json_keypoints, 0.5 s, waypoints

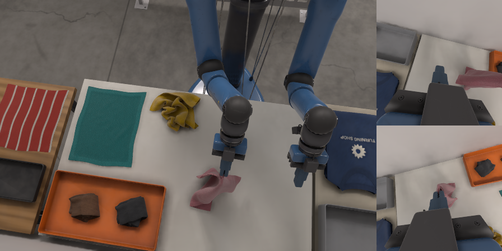R 681 -43 1174, 61 0 -79, -5 -100 -3, 3. L 682 185 1177, 62 4 -79, 6 -100 0, 0. Base. Camera 833 -123 2039, -31 -6 -95, -14 99 -1
{"right": {"points": [608.0, -42.3, 1269.2, 681.8, -31.4, 1174.5, 680.8, -54.1, 1173.8]}, "left": {"points": [607.9, 180.7, 1271.2, 682.6, 175.2, 1176.8, 681.5, 195.2, 1176.9]}, "base": [0.0, 0.0, 0.000]}

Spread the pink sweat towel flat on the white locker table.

{"right": {"points": [607.5, -40.1, 1270.2, 681.6, -30.7, 1175.8, 680.6, -50.7, 1175.2]}, "left": {"points": [606.8, 183.7, 1268.6, 682.5, 156.7, 1174.5, 680.2, 216.7, 1174.6]}, "base": [0.0, 0.2, 0.000]}
